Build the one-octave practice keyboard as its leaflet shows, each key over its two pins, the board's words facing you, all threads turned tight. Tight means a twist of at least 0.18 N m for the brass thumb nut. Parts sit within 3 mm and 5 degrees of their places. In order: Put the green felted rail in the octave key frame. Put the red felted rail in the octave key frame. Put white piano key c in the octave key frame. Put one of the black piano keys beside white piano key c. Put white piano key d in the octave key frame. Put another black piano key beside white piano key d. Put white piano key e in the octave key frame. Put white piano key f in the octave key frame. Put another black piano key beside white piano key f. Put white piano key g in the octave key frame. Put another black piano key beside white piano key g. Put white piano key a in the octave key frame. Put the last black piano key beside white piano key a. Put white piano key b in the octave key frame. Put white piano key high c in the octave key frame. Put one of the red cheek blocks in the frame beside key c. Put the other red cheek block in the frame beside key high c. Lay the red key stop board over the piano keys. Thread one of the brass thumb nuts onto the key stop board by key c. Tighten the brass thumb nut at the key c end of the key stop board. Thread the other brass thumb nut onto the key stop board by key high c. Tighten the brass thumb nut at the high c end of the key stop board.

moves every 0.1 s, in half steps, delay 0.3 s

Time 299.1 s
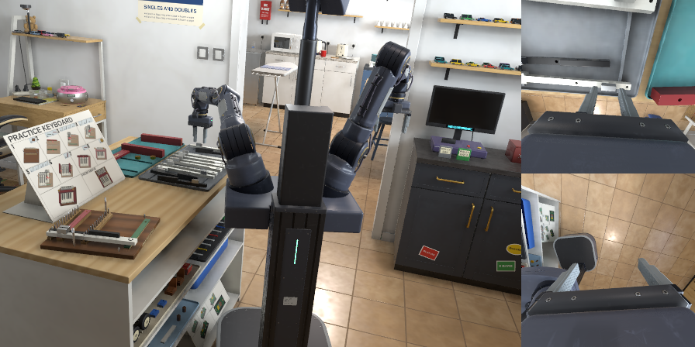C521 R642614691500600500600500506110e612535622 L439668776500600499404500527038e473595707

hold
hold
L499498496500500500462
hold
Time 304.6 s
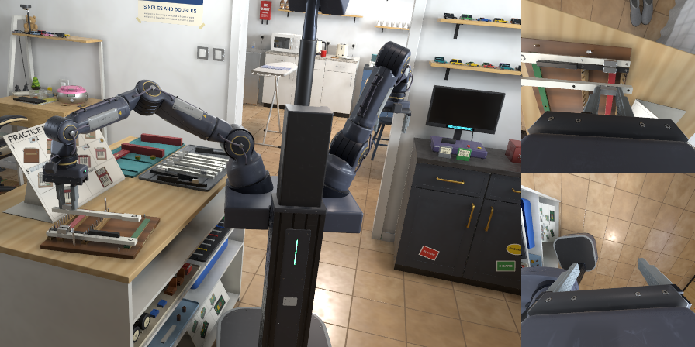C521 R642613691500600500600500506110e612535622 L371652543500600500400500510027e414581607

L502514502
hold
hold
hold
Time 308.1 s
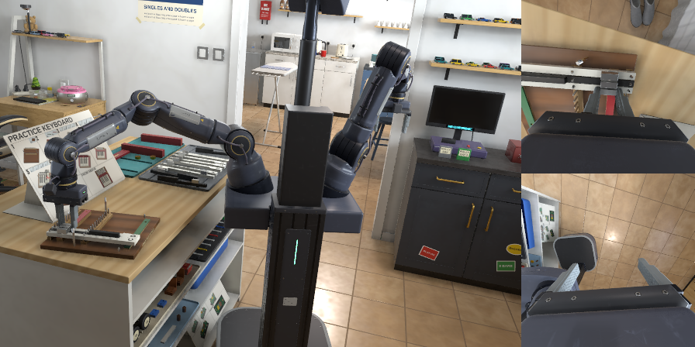C521 R642613691500600500600500506110e612535622 L372665542500600499401500510027e412587607

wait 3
L500498502500500500510
L500498502500500500508
hold
L502498500
hold
hold
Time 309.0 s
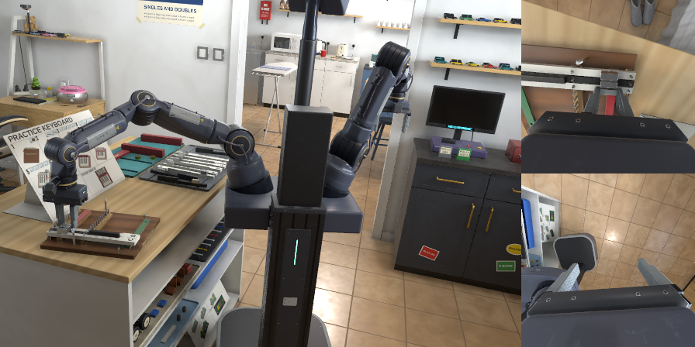C521 R642613691500600500600500506110e612535622 L372665542500600500401500510028e412587607

hold
hold
L502482502
L503462504
L511444521500508500500
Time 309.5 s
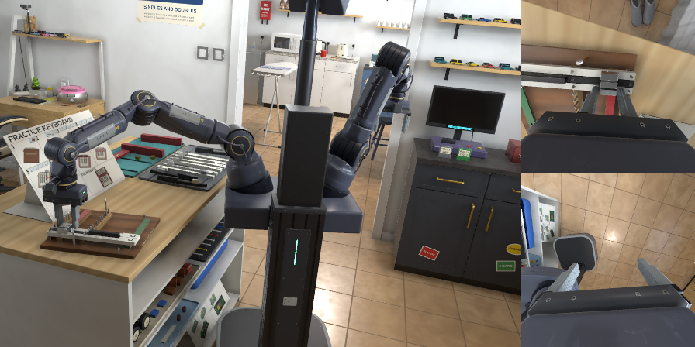C521 R642613691500600500600500506110e612535622 L372665542500600500401500510035e412587607

L524442543500520500500
L538454573500534500500
L550476596500542498500
L556490609500548498500
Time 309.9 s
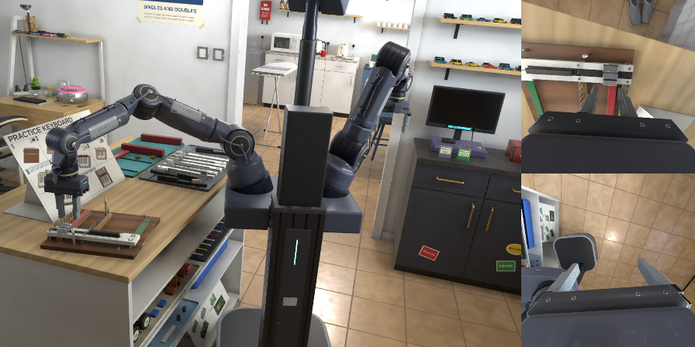C521 R642613691500600500600500506110e612535622 L375653549500600499402500520035e414578612

L558496611500550498500
L558498611500550498500
L556500611500550498500
L556500611500550498500
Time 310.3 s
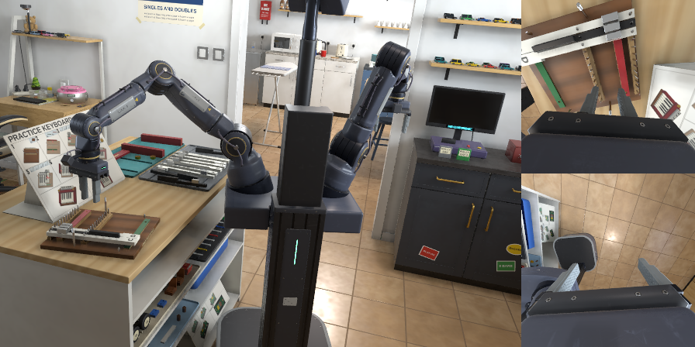C521 R642613691500600500600500506110e612535622 L386652572500600499415501553035e425560628

L556500609502548498500
L555498607502548498500
L555498607500548498500
L556500609500548498500
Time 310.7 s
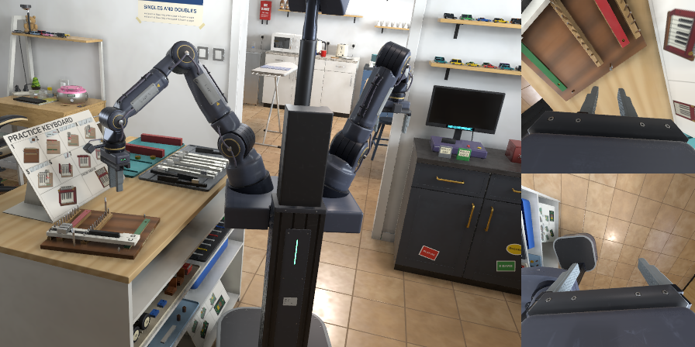C521 R642613691500600500600500506110e612535622 L398652596501600499441501581035e443545633

L556500609502548498500
L555498607502548498500
L555498607502548498503
L555500607502548498500
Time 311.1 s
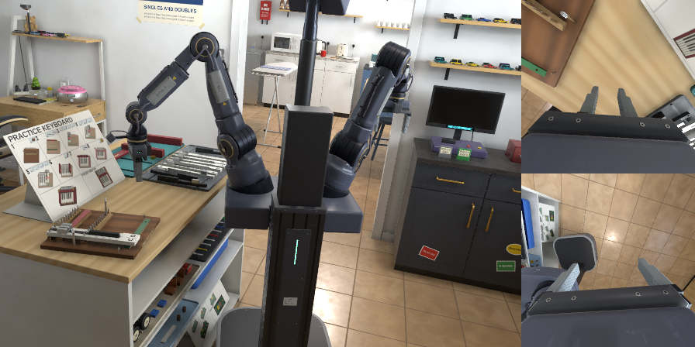C521 R642613691500600500600500506110e612535622 L410652621501600499474501597035e461536624

L556500611500550498500
L556500611500550498500
L556500611502550498500
L556500609502550498500
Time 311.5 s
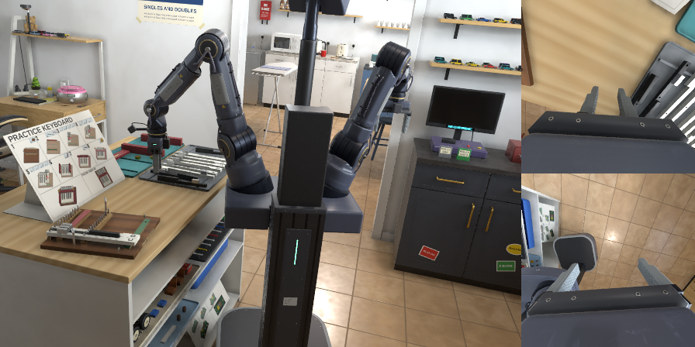C521 R642613691500600500600500506110e612535622 L421652645501600498511502599038e465535617

L556500609502548498500
L556500611502550498500
L556498609504550497500
L556498609504548497500
